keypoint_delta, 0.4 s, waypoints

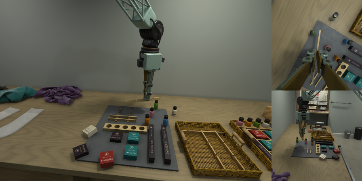R 70 322 691, -1 100 0, 27 1 -96, 4. Base. Camera 442, 1 39 92, 100 -2 0

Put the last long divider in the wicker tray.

R567500410495500491508499508 B500500500
